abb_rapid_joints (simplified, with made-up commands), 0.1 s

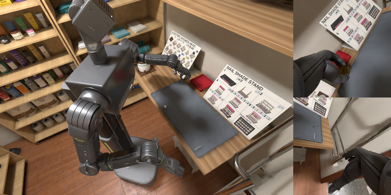R joints -17 18 -9 131 3 -75 19, 381 -199 138, 0 0 -100, 100 0 0, 81, tips 13 -10 103, 18 89 104, 3 90 105, -11 90 102, -24 88 86. L joints -31 43 21 118 31 -59 29, 372 446 151, 1 0 -100, -94 -33 0, 23, tips 13 -22 104, 20 -57 105, 5 -58 105, -8 -36 47, -19 -35 43. Torso joints 930. Base. Camera 399 -406 925, -26 60 -75, 96 27 -11
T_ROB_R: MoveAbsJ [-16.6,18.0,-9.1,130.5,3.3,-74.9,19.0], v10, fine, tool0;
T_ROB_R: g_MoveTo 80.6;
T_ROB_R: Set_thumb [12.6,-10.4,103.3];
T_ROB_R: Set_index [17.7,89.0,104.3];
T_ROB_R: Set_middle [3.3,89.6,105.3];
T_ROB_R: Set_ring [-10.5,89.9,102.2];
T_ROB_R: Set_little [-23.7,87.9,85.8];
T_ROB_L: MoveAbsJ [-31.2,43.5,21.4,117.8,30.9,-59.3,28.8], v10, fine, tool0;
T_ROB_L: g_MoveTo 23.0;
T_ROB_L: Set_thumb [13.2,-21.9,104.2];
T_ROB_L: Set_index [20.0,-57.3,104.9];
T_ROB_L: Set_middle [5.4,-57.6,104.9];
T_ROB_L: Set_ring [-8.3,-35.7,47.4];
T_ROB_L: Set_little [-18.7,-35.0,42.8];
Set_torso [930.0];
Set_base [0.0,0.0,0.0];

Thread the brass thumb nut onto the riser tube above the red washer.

T_ROB_R: MoveAbsJ [-16.6,18.0,-9.1,130.6,3.2,-74.9,19.0], v10, fine, tool0;
T_ROB_R: Set_thumb [12.5,-10.3,103.3];
T_ROB_L: MoveAbsJ [-43.2,37.3,36.9,121.0,31.7,-60.4,30.8], v800, fine, tool0;
T_ROB_L: g_MoveTo 8.2;
T_ROB_L: Set_thumb [13.0,-29.6,102.5];
T_ROB_L: Set_index [19.5,-53.6,104.1];
T_ROB_L: Set_middle [5.3,-53.7,103.7];
T_ROB_L: Set_ring [-8.3,-35.8,47.3];
T_ROB_L: Set_little [-18.3,-35.2,43.5];
Set_base [0.0,0.1,0.0];
